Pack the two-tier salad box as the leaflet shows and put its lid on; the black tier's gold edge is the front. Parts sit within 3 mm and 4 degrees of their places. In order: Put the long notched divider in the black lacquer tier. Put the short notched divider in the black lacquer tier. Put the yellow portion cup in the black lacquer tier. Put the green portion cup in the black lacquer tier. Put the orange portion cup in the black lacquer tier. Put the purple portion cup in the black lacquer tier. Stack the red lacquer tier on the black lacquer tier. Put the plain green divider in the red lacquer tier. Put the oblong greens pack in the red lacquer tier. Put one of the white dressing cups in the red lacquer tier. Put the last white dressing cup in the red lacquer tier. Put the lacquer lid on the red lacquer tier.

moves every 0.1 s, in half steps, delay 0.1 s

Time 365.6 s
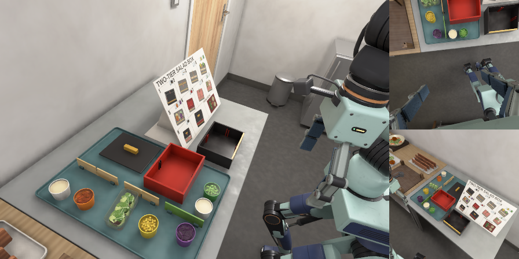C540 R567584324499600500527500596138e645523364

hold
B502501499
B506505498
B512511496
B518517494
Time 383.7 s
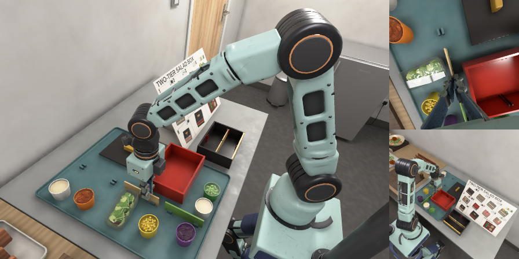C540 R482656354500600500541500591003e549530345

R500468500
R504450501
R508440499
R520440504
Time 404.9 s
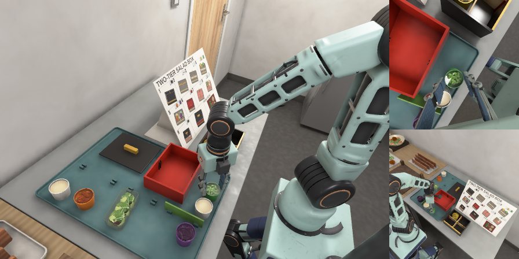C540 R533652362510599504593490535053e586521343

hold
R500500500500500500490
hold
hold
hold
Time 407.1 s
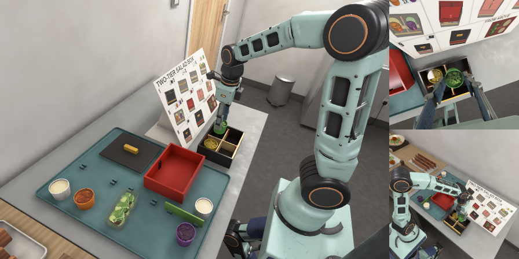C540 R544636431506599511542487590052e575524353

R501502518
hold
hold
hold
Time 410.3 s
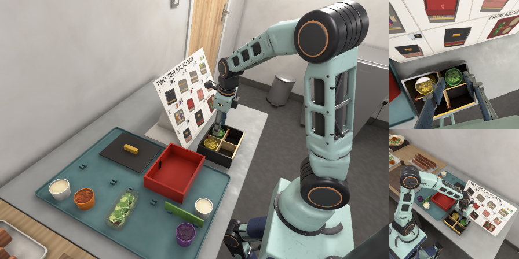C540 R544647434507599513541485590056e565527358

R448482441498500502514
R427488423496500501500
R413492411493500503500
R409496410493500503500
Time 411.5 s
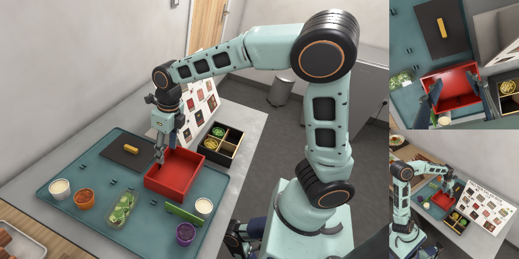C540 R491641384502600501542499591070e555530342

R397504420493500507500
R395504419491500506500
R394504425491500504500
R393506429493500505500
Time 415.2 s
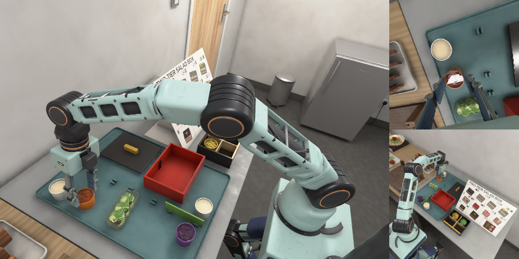C540 R437652348496599491541510591052e522559335

R502472500
R509460506
R520458512
R537458521
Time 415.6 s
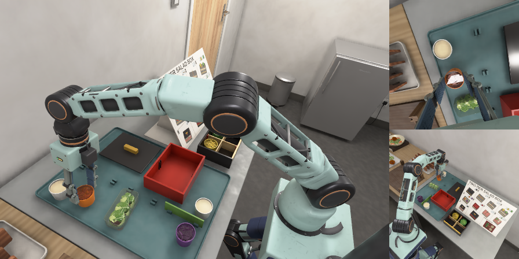C540 R438647349496599491541510591052e524557335

R555462531
R576464541
R590468551
R599472557498500498500
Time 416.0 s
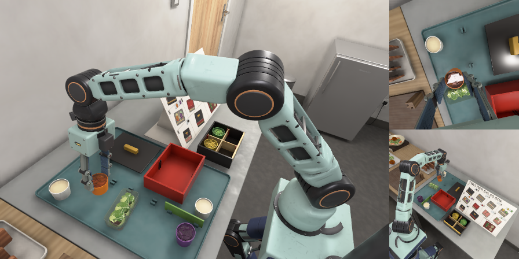C540 R450639355495599491541510591052e534545337

R605478558498500498500
R609484559
R611486561e573458514
R609488561498500498500e570464515
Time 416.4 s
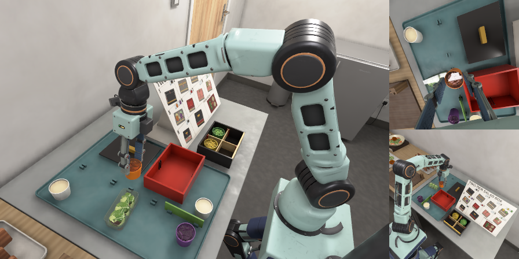C540 R473634367495599490541511590052e551532341

R609492561e568470519
R608494563498500498500e566476518
R607496561e564480516
R608498563e563482514
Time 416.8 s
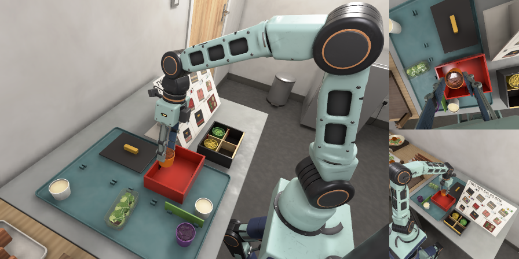C540 R497632380494599489541513590052e567525345

R608500563500500500500e559486513
R610502563
R609504561498500498500
R607506561
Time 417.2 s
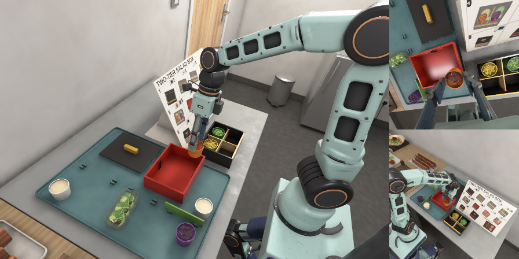C540 R521632394493599488541513590052e581522347

R603510560500500498500
R590512551
R574512542
R549510530
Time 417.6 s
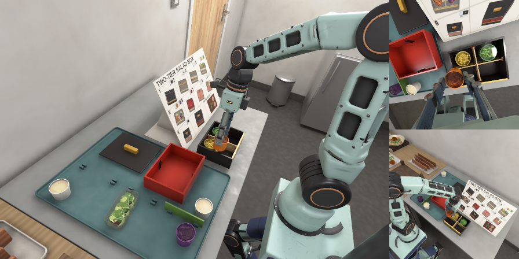C540 R544635405494599487541514590052e587521349

R529508518
R513504508
hold
hold
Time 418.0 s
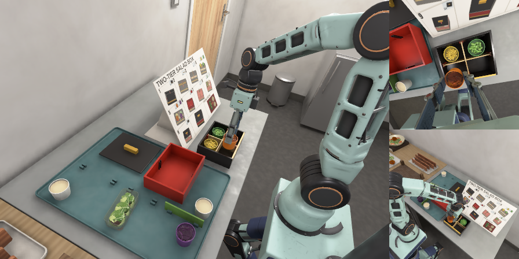C540 R551636410495599488541514590052e587521350

hold
hold
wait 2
R498510500
R496522499500500498500
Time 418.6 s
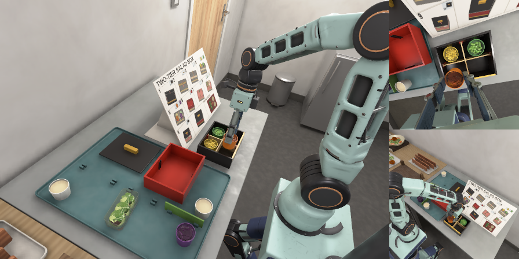C540 R551636410495599488541513590052e587521350

R496534501
R498544500
R500548500502500500500
R500544500
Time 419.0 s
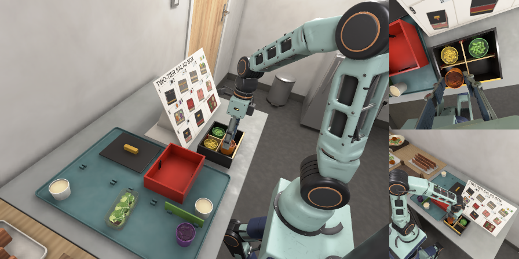C540 R551645410496599488541513590052e581523353

R500534500
R502524500
R502512500
hold
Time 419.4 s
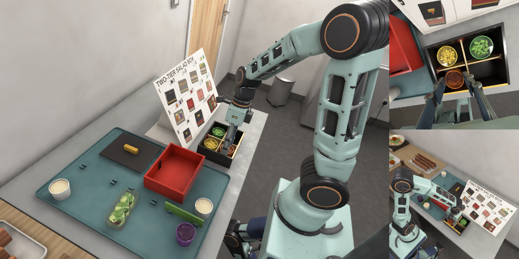C540 R551652410496599488541512590052e575524355

hold
hold
R500498500500500500510
R500500500500500500503
hold
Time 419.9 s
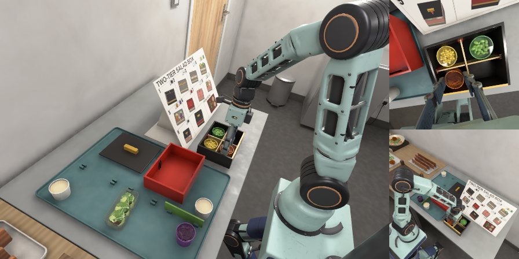C540 R551652410496599488541512590055e575524355

R500500500
hold
hold
hold
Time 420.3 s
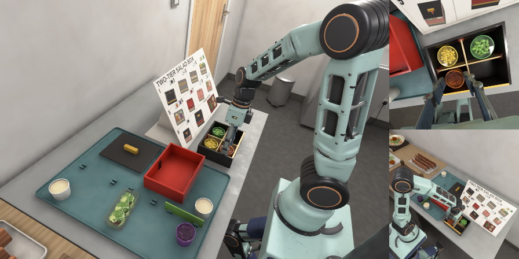C540 R551652410496599488541512590055e575524355

hold
hold
R500486500
R498472500
R497464495
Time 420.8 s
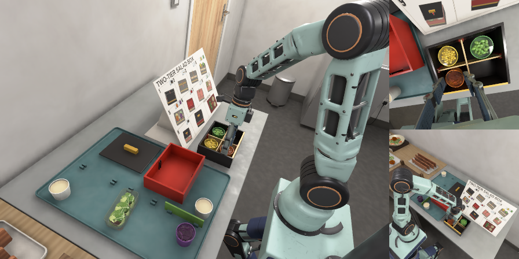C540 R551650410495599489541512590055e576524355

R493464484
R482472456500494500500
R474482434502488500500
R481492452
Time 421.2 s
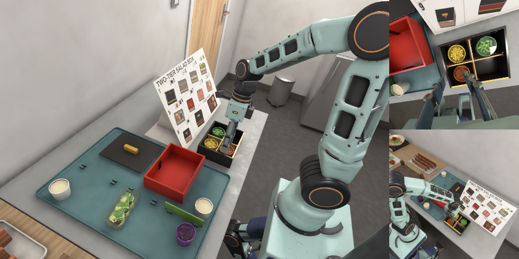C540 R548643403496599489538512592055e584522350

hold
hold
hold
R500498500500498500500e491500494
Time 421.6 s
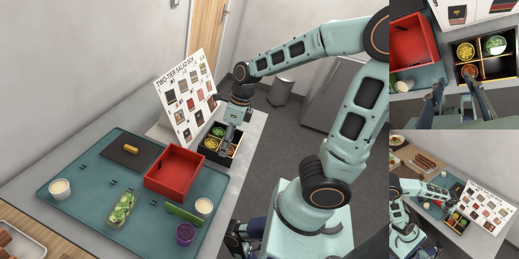C540 R546642399496599490536511593055e589521348

Re489500492
hold
R500500500e490500490
Re484502487
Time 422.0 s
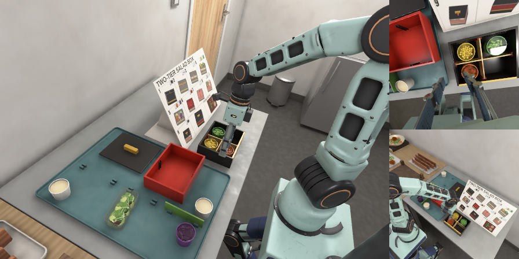C540 R546642399496599490535511593055e588521347

Re477502483
Re468502478
Re456506472
R500500500e447510466
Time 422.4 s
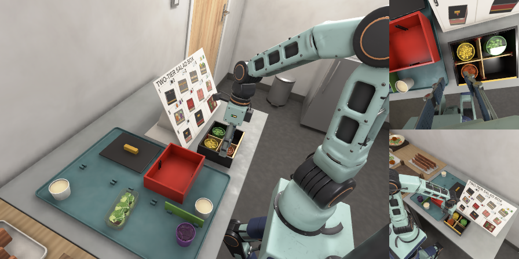C540 R546642399496599489535511593055e583521344

Re442514463
Re438516462
R500500502e435520466
Re433526465
